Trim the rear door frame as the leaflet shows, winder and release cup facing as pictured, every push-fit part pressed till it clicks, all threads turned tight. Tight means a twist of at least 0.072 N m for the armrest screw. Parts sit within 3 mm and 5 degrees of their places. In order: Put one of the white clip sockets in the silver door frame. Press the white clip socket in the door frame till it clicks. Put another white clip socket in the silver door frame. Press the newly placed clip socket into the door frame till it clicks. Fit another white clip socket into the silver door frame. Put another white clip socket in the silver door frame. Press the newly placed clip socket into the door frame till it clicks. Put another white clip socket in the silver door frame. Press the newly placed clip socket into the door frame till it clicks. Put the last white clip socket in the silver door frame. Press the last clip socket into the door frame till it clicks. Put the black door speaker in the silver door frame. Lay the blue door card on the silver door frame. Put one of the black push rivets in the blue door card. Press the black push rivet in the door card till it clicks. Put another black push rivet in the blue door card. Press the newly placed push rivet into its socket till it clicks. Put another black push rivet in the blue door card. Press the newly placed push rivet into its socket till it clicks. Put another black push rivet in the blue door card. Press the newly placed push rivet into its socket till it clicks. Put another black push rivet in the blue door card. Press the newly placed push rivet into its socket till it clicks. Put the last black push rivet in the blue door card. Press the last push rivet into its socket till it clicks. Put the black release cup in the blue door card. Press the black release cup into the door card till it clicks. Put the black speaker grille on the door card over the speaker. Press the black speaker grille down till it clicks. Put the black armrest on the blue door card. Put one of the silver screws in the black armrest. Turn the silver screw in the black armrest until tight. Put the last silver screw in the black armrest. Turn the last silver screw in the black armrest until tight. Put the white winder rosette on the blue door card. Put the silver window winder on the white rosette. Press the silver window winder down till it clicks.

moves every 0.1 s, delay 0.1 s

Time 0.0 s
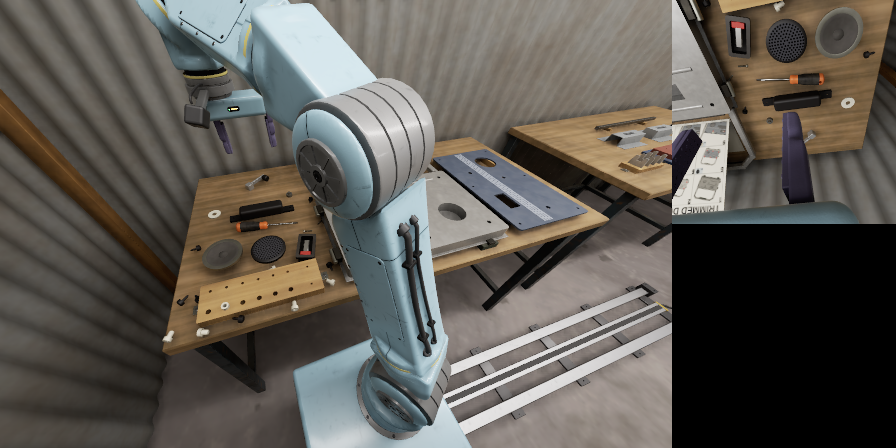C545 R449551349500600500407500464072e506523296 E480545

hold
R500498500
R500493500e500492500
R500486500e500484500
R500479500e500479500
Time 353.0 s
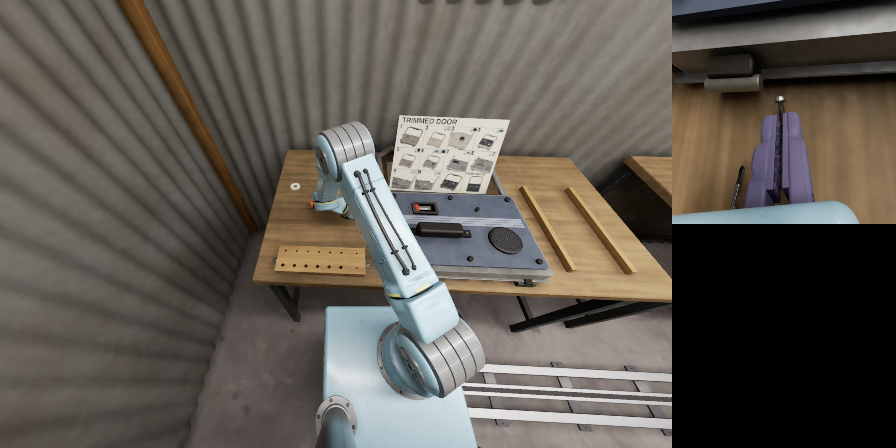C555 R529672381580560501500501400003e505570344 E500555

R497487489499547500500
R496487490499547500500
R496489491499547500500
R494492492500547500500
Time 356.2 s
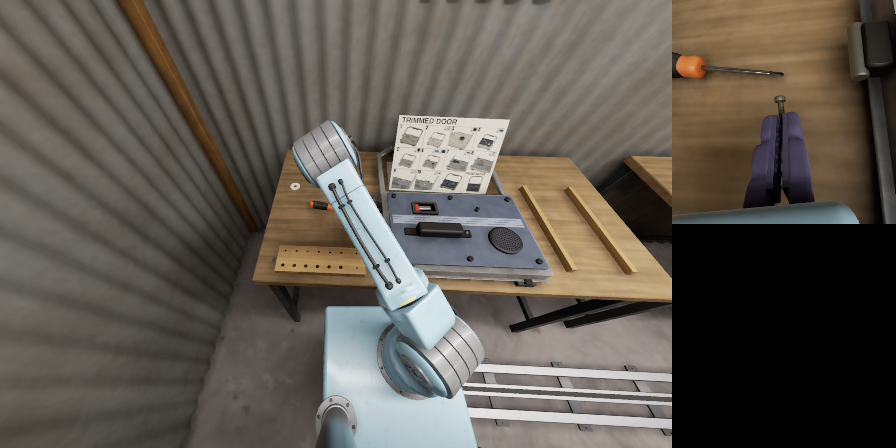C555 R522671378491560579599500511003e494566334 E500555

R501505499499511499500e452525474
R501504499499511499500e437540462
R501506499500513499500e434554454
R501509499501514499500e440562451
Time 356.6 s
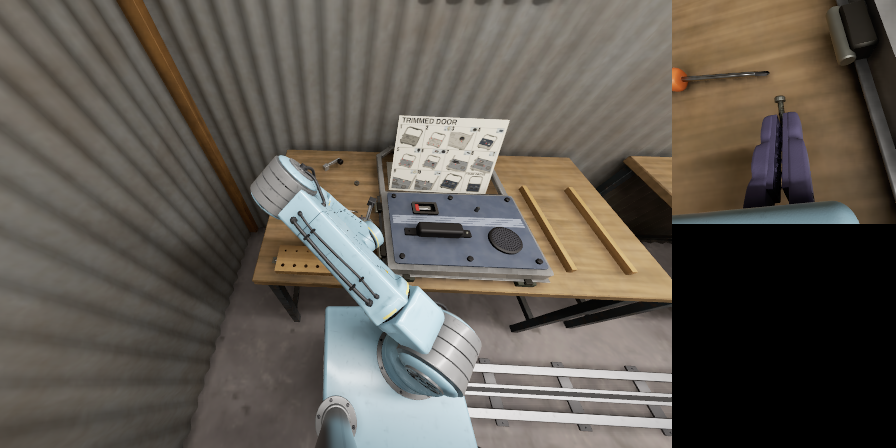C555 R523673377507561579600500491003e468583318 E500555

R500510499501511499500e459554461
R500511500501505500500e479536480
R500513500e491525493
R500513500e495522497
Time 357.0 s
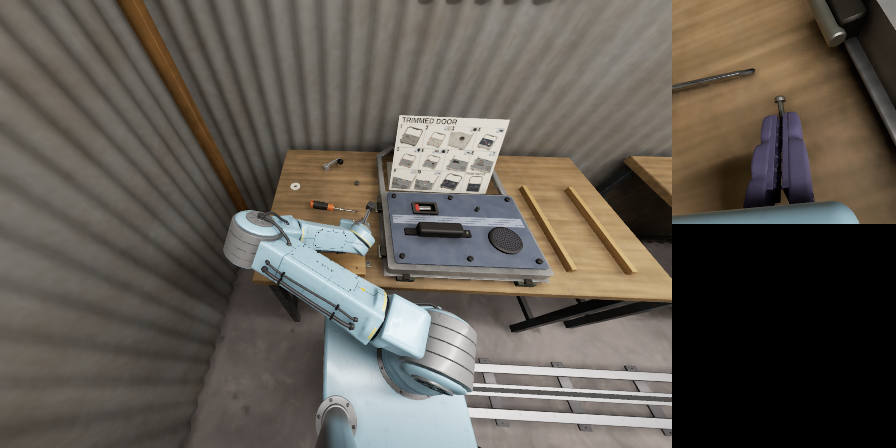C555 R523678377515560579598500481003e457600307 E500555

R500511500e495517497
R500507500e497510498
R500504500e498507498
Re499503499
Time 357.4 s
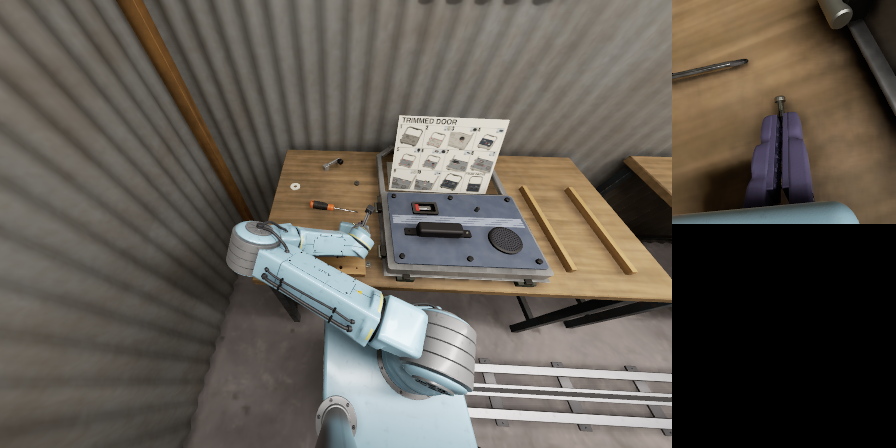C555 R523681377515560579598500482003e455606306 E500555

hold
hold
hold
R500501500500501500506
Re498504497
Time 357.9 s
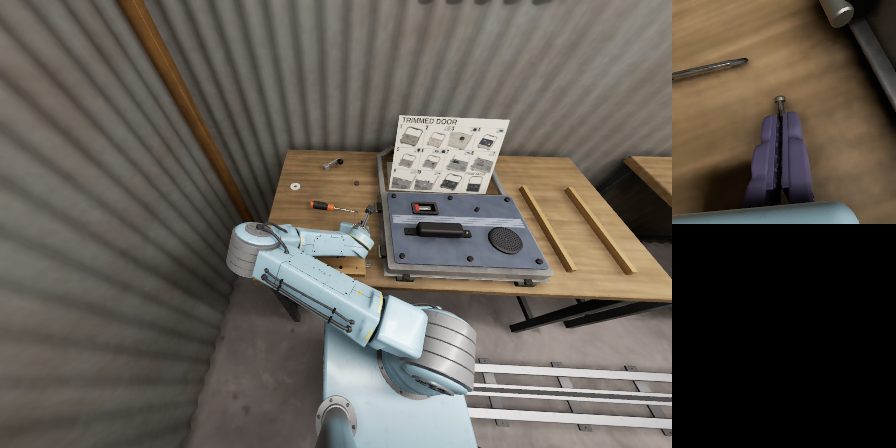C555 R523682377515560579598500481003e455606306 E500555

R501501500500500500510e497508496
R501501499500499500505e497509496
R500501500499499500504e497510495
Re498509496
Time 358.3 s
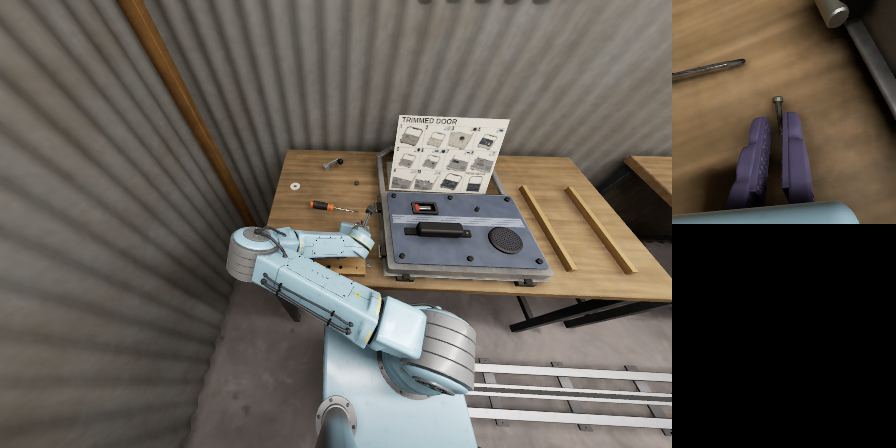C555 R523681377515560579598500481011e454609304 E500555

R500501500500500500500
hold
hold
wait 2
R499497500e499502497
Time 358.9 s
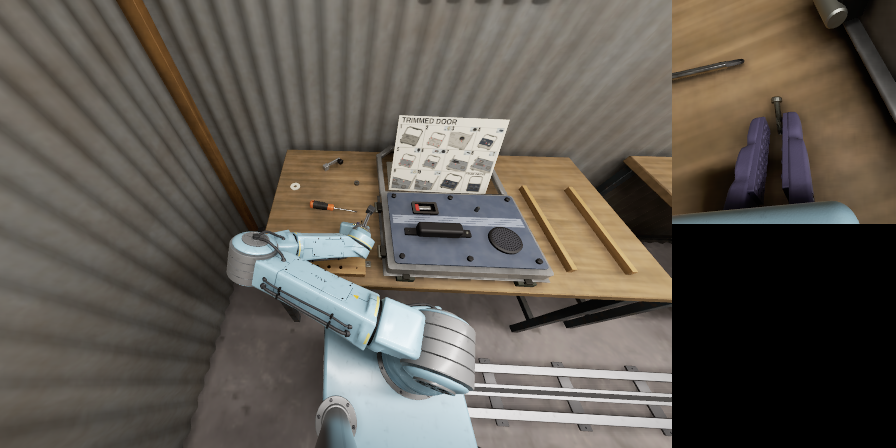C555 R524681377515560579598500481012e454611303 E500555

R499493500498500500504e499495497
R500490502490500502500e505474508
R501490505482500504500e514454520
R502490505479500505500e524443527
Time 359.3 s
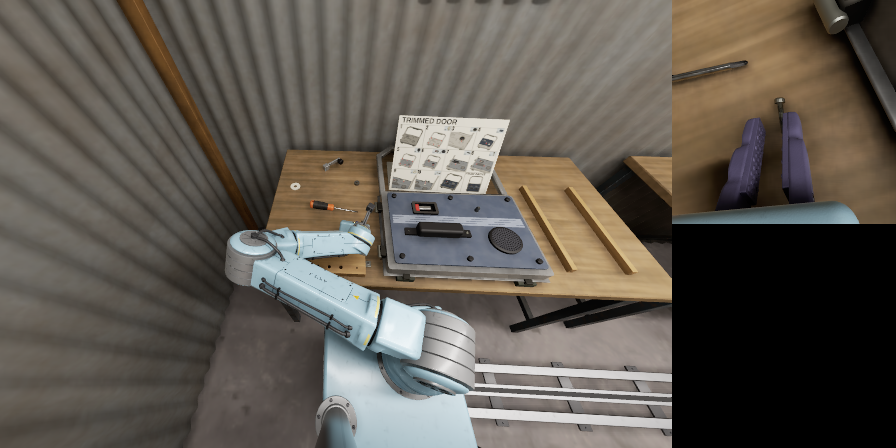C555 R523679377514565575598500481016e454607304 E500555

R502491504479500505500e534435530
R502490504479500505500e546429532
R502491504479500505500e553433529
R501492503482500504500e550448523
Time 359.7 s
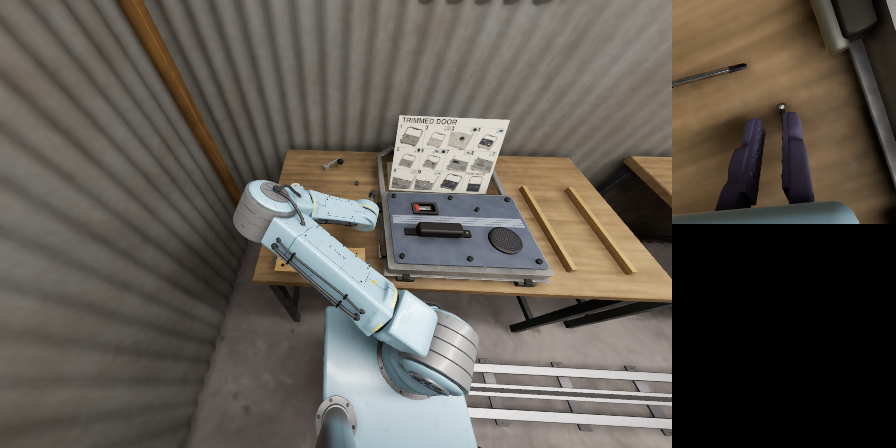C555 R524675379510586551598500481016e468580317 E500555

R501493503486500503500e543461518
R500494502487500503500e535473514
R500494503487500503500e524486510
R501494503488500503500e509499507
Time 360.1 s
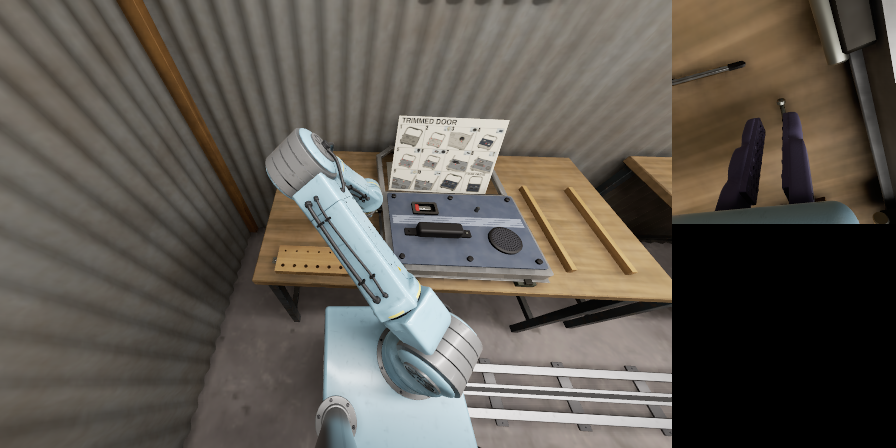C555 R524672381505596527598500481016e488562326 E500555

R501494502486500503500e499509506
R501493502482500504500e500514510
R502492502478500505500e508513516
R503491502477500505500
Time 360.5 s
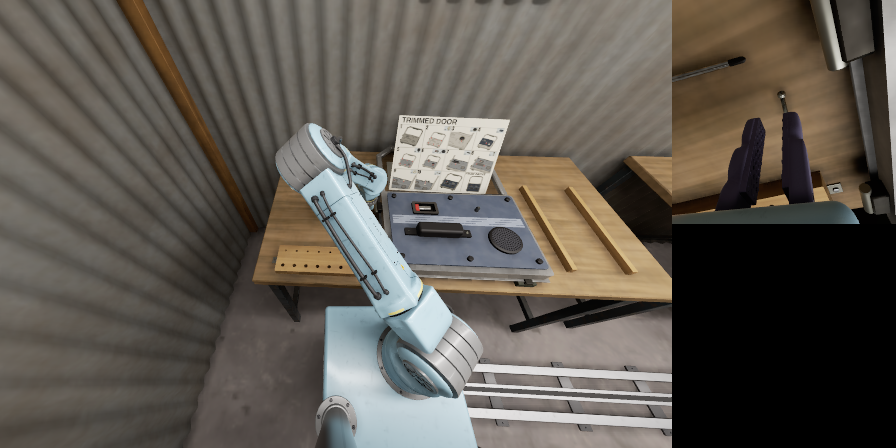C555 R525669382501600508598500481016e488564329 E500555

R503495503479500504500
R502502503482500503500
R501509502489500502500
R500512500496500502500
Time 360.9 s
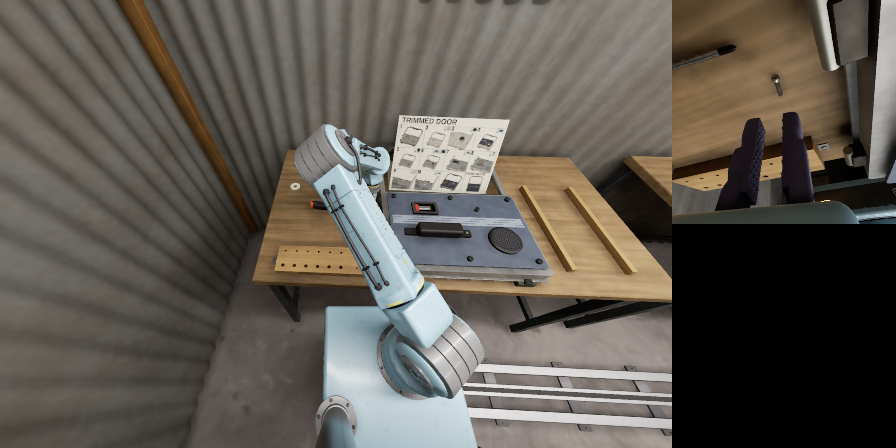C555 R526668383496597475598499481016e495572339 E500555

R499508499499500501500
R500503500
hold
hold
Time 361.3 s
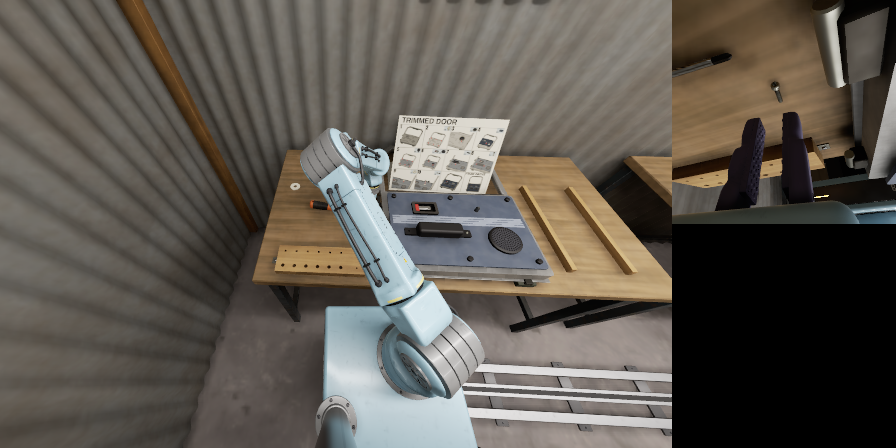C555 R526670383495596473598500481016e496573340 E500555

R500506499
R499513497500501500500
R499519496
R499522495501501500500
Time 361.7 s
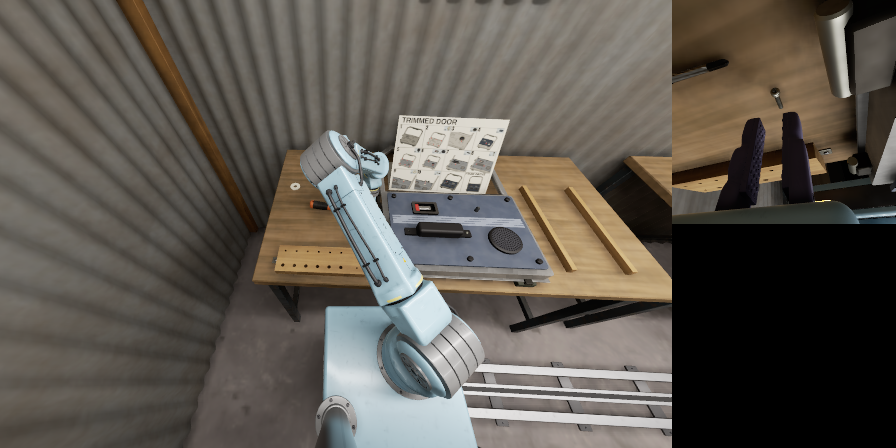C555 R525674382495596473598500480016e495575341 E500555

R500521496501501500500
R499516498
R500510500
R500506500
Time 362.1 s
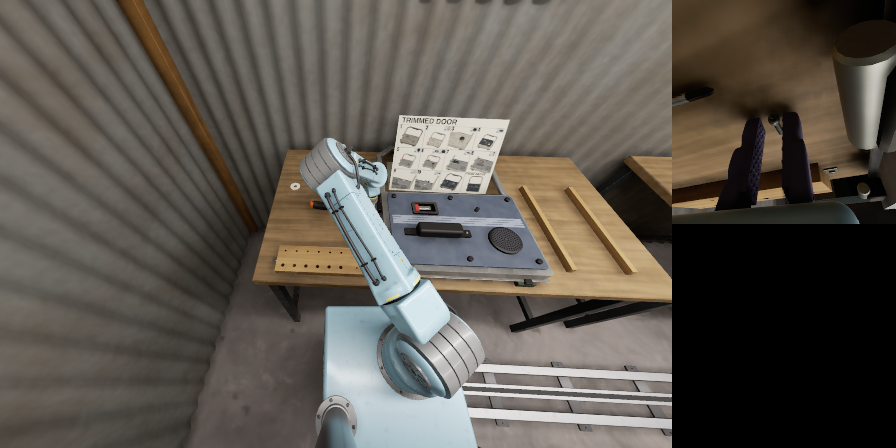C555 R525682381494596474598500480016e494580342 E500555

R500503500
hold
R500502500500500500484
hold
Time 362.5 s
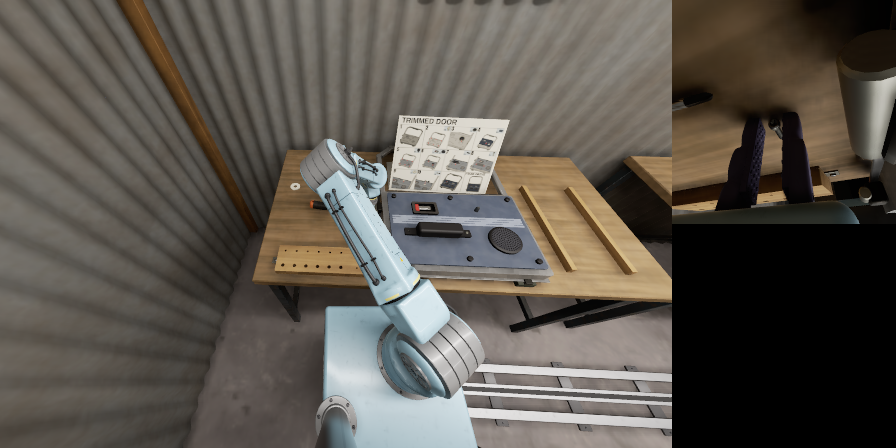C555 R525683381494596474598500480015e494581343 E500555

hold
hold
hold
hold
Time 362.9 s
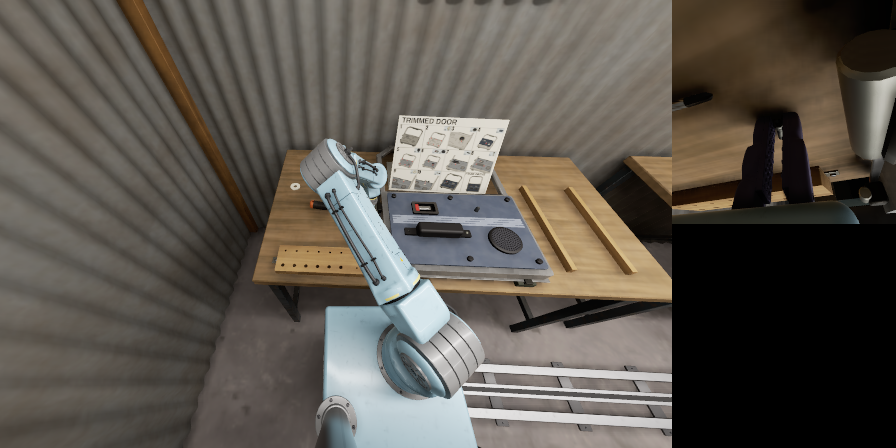C555 R525683381494596474598500480008e494581343 E500555

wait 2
R500495500
R500487500500498500500
R502480499503489499500
R503480497506478499500
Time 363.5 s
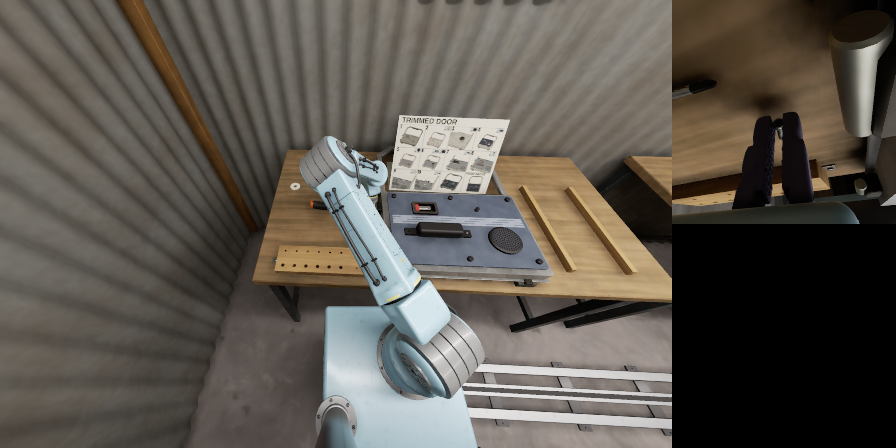C555 R526678381496597476599500487008e494576340 E500555

R504485495510467500500
R505490494512459502500
R505492493512455504500
R505493494512455505500
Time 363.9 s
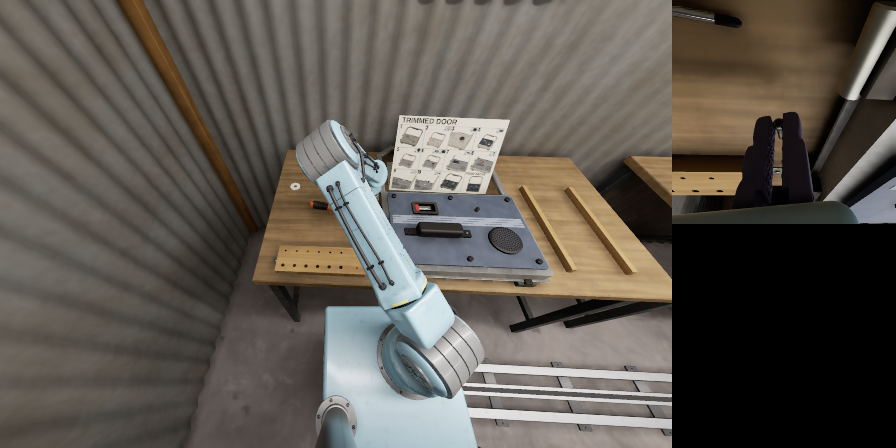C555 R528673379503600492590501543008e498563335 E500555

R504492494511456507500
R503492493509457509500
R502492493507458510500
R502492492505457511500
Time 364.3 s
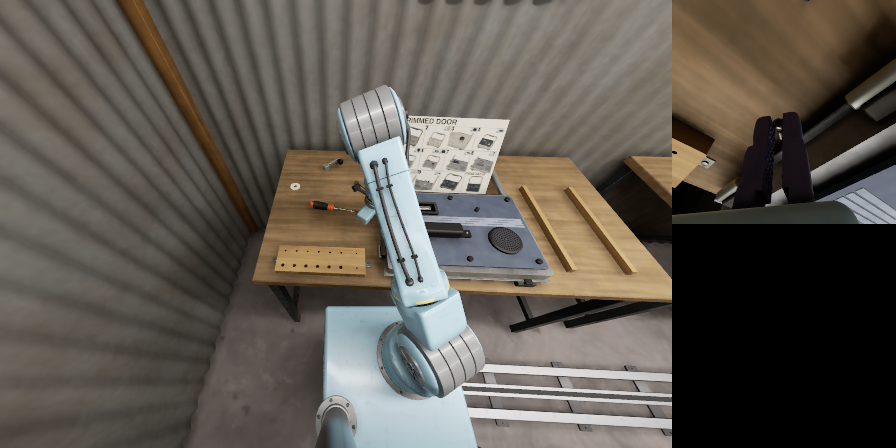C555 R529670375490599505545500589008e520549335 E500555

R502491491503457513500
R502491490501456514500
R502492489499455514500
R502492488497455513500
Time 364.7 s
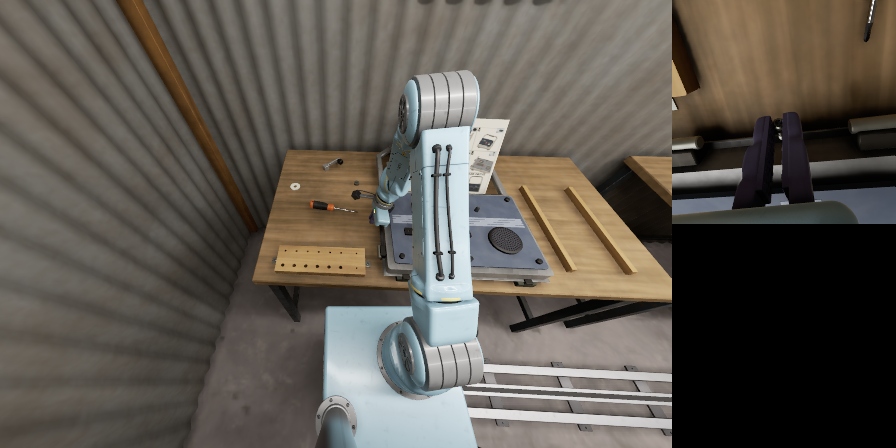C555 R530666371471595494480500598008e541545337 E500555

R504492487495454512500
R505492486493455511500
R506492487491456510500
R507491487489454509500
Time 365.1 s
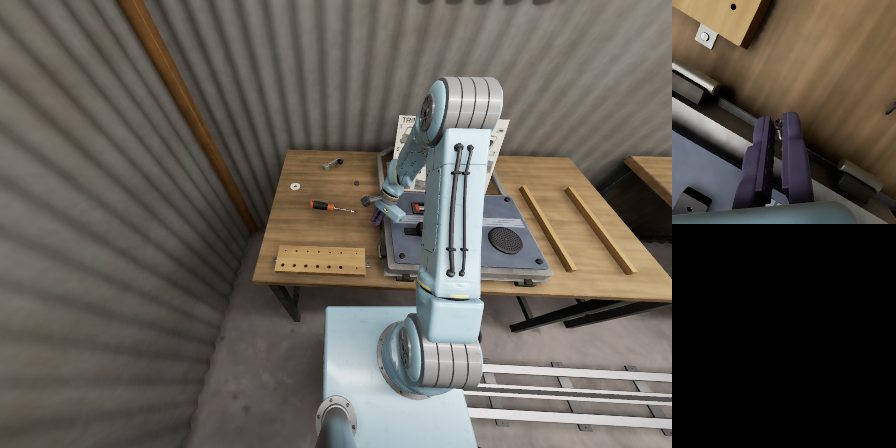C555 R532662366468589467428500569008e548548339 E500555

R508492486488455506500
R508492487487456503500
R509492488486455501500
R510492490487455499500
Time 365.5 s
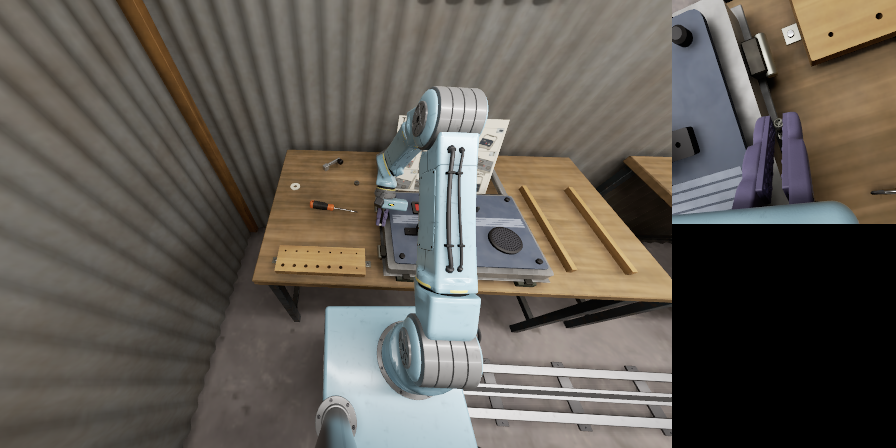C555 R536658360501576436400500499008e545554344 E500555

R511491490487455497500
R511490491487455495500
R510491492488455492500
R510491494490454491500
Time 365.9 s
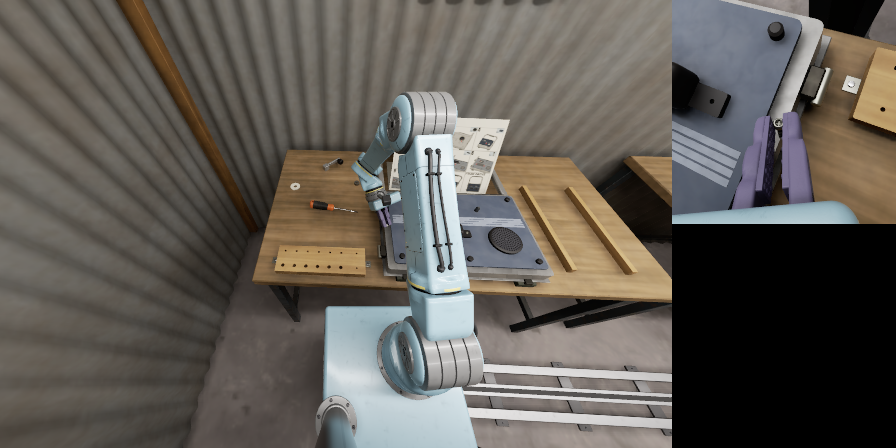C555 R542654356549562439422500437008e532555344 E500555

R510490495492454489500
R509490497493455488500
R508492498495456488500
R509494499498460489500
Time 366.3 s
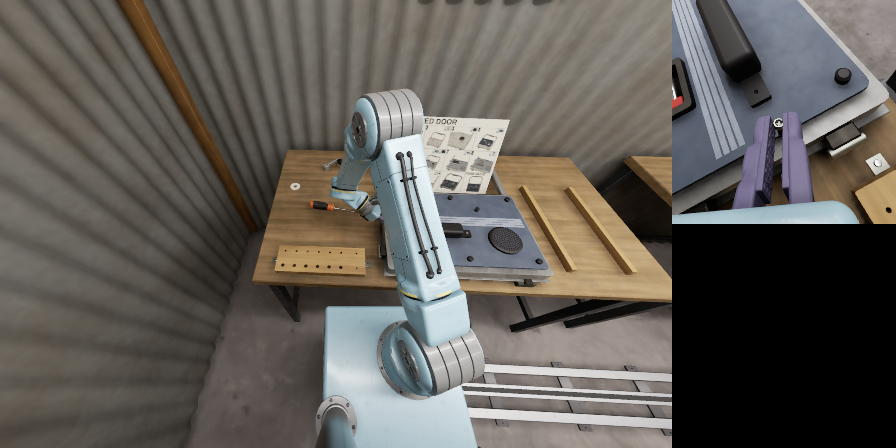C555 R546650355587546481478500402008e516552336 E500555

R512500499500469491500e480499491
R514507499500480494500
R515511501500490497500
R513511501
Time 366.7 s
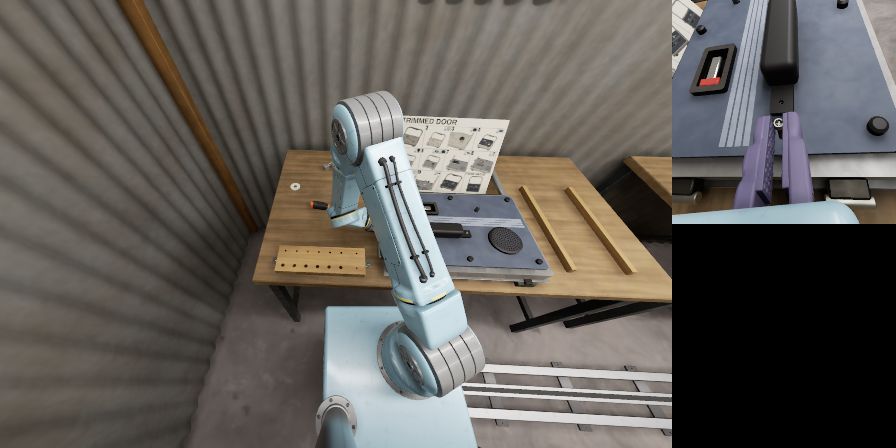C555 R552652355592537510511500401008e511553335 E500555

R508507500
hold
R500500499
hold
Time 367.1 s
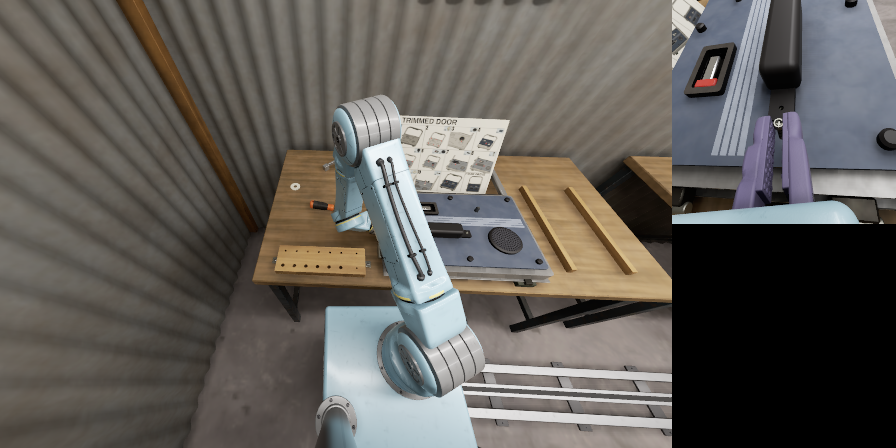C555 R554654355592537511512500401008e511555336 E500555

hold
R504500501498500500500
R510501502496500500500
R516502503494500499500
R520502504493500499500
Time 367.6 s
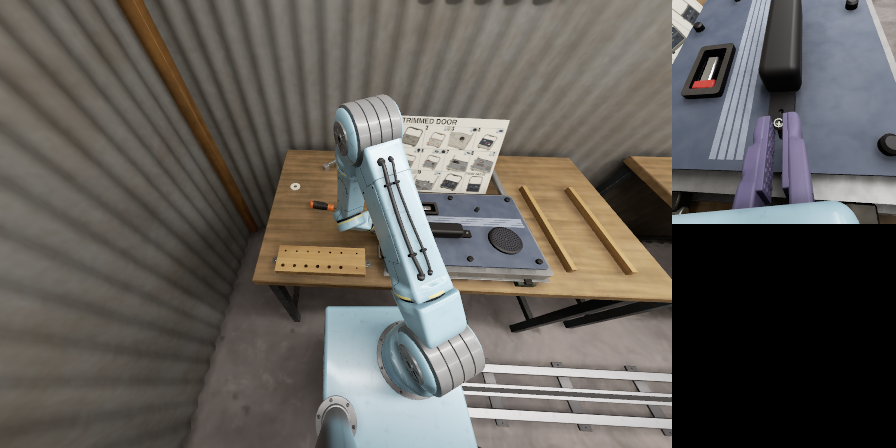C555 R557654356592538509512496401008e513555338 E500555

R517502503494500499500
R512501502496500499500
R505501501
R501501501499500500500
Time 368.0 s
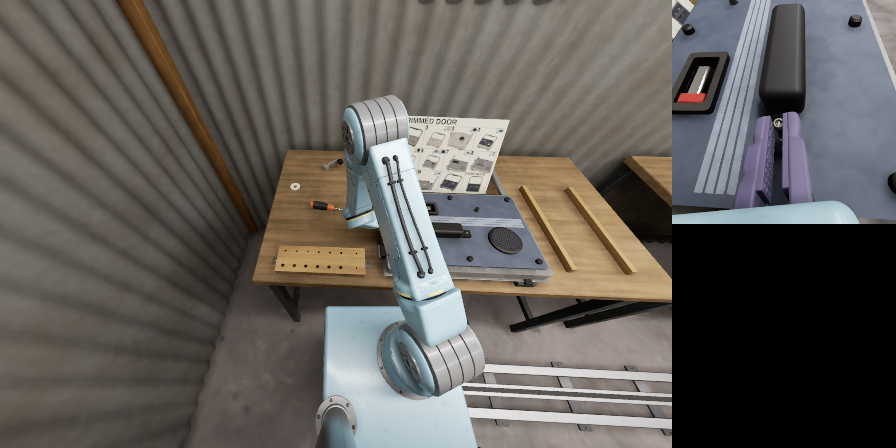C555 R563655357593536506512488401008e516556340 E500555

R500502500
R500503500
hold
hold
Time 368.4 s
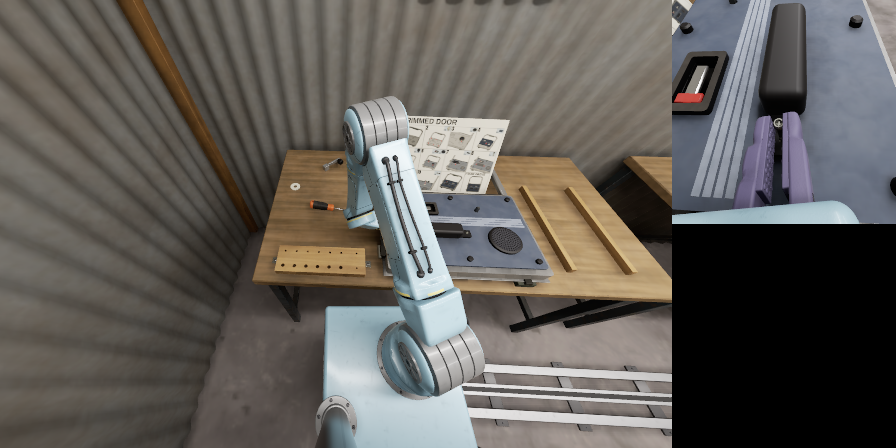C555 R563656358593536506512487401008e516557340 E500555

hold
R499502500
R499504500
R500504500
R500504500
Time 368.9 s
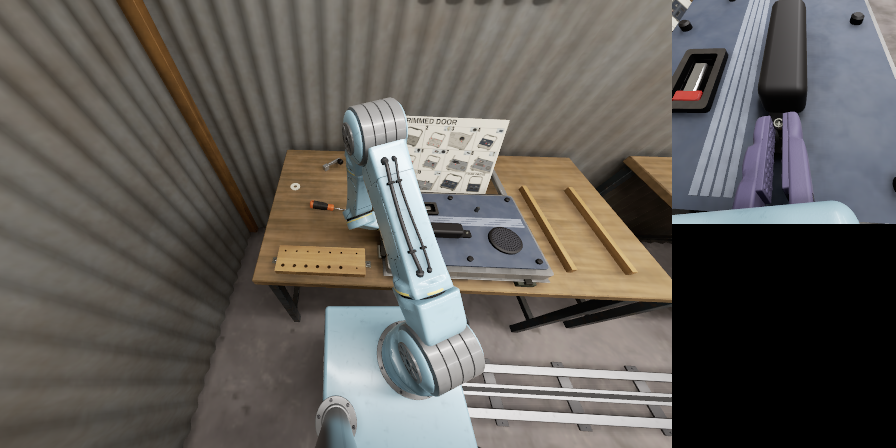C555 R563657358593536506512487401008e515558341 E500555

hold
hold
hold
R500502499
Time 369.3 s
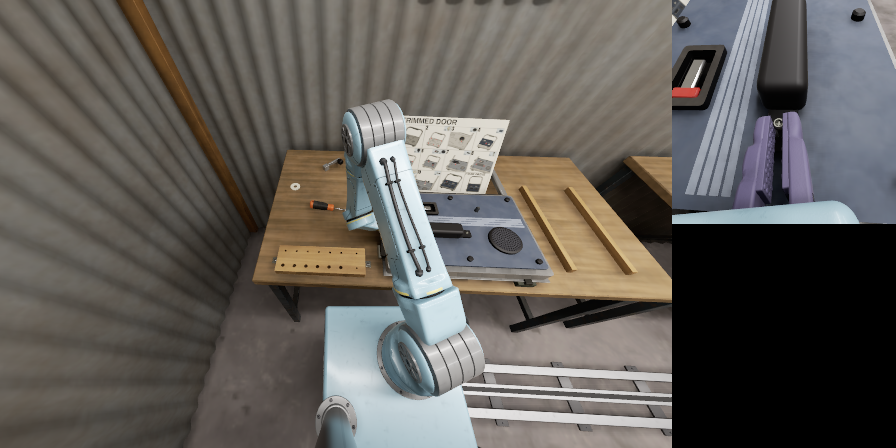C555 R563658358593537506512487401008e515559341 E500555

R500504499
R500506500
R500507500
R500507500
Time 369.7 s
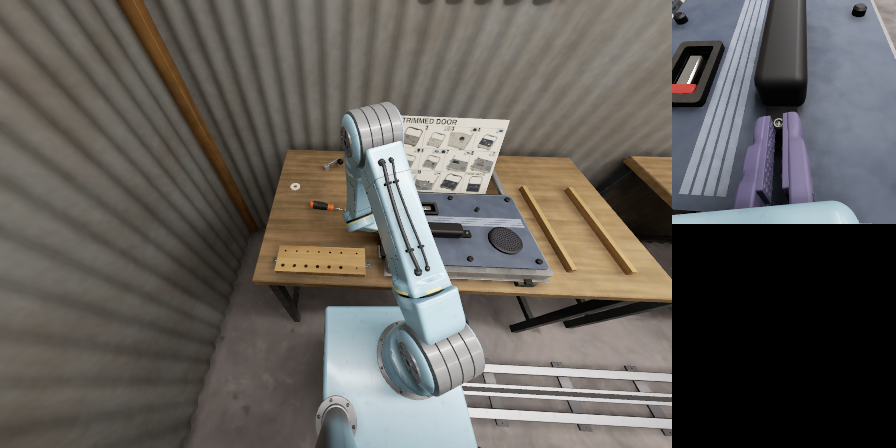C555 R563660357593536506512487401008e515560342 E500555

R500504500
R500502500
hold
hold
R500502500499500501504
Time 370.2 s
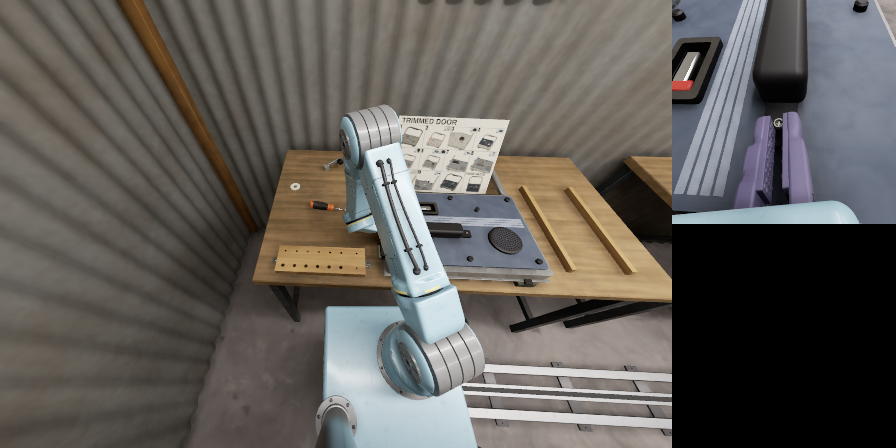C555 R563661358593536506511488401008e514562343 E500555

hold
R500502499500500501510
R500502499500500500504
hold
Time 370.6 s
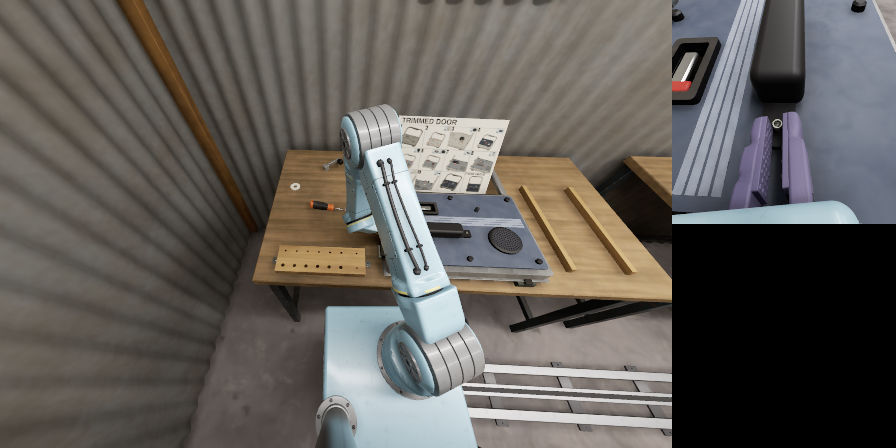C555 R563660357593536506511488401015e514562343 E500555

R500504502499499501500
hold
hold
hold
R500503499
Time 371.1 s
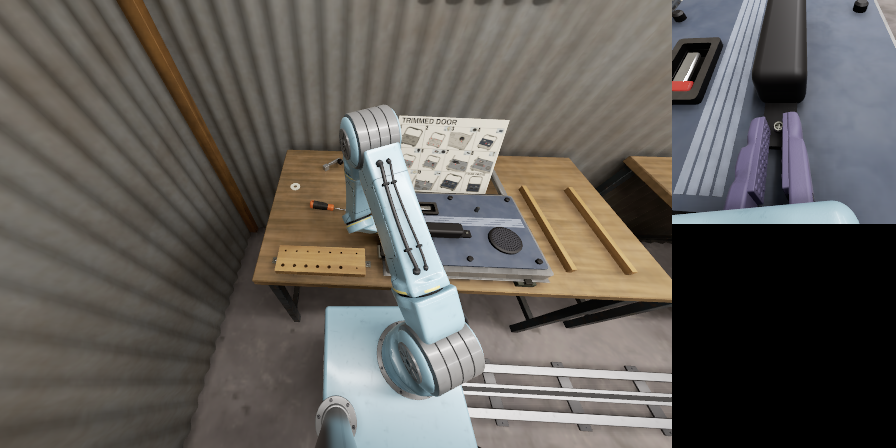C555 R563661357593536507512488401012e514562343 E500555

R500503499499500501503
hold
hold
hold
hold
